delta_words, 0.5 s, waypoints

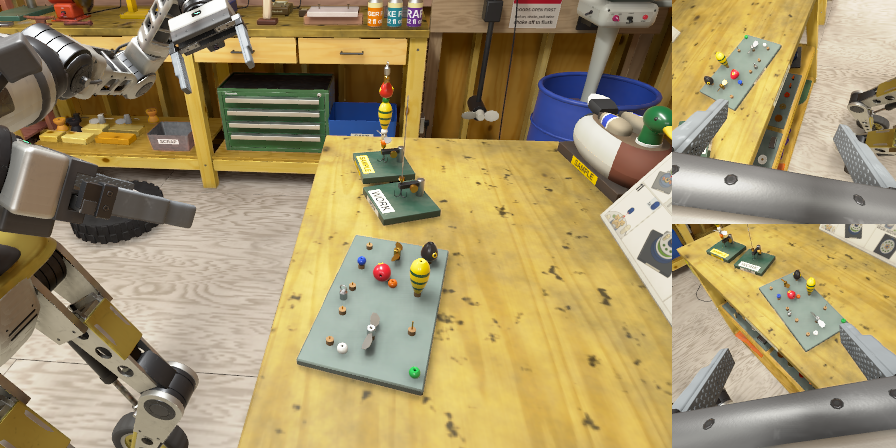R -183 225 373, 61 58 54, 74 -16 -65, 110. L -208 225 797, 28 63 -73, -94 34 -7, 110. Base. Camera 505, -1 56 83, 100 1 0

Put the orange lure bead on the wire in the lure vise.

R down 1 near 2 tipaway 0 L right 1 tipaway 0 B538496393
